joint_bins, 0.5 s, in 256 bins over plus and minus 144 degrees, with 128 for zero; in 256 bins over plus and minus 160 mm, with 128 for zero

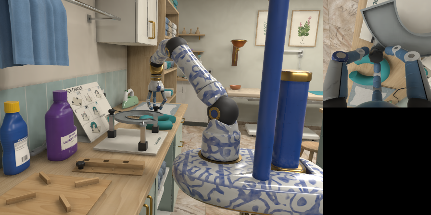R joints 36 43 -31 69 22 73 -57, 395 -451 162, 0 0 -100, 99 -17 0, 39, tips 0 -27 146, 24 14 147, -23 14 146. Torso joints 590. Base. Camera 121 964 452, 16 -97 -20, -98 -17 2

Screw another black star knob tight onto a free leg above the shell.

130 127 132 128 125 128 112 47 128 130 128 121 124 128 132 125 128 128 128 128 128
